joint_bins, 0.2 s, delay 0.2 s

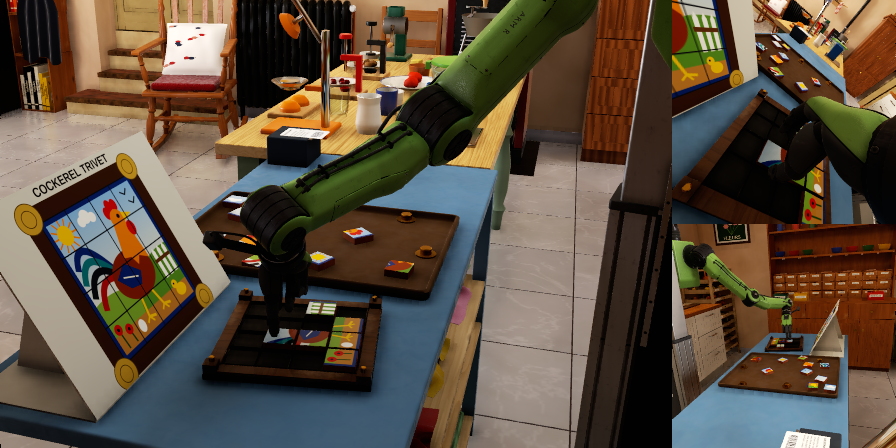R joints 28 30 47 -108 137, 394 -505 61, -1 -3 -100, -93 -36 2, 56, tips 15 11 124, 24 82 126, 6 82 125, -10 42 61. Torso joints 832. Base. Camera 1244 42 605, -82 -44 -37, -47 88 1

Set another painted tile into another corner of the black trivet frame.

141 144 119 120 111 148 128 128 128 128 128 128 128 128 128 128 128 128 128 128 128 128
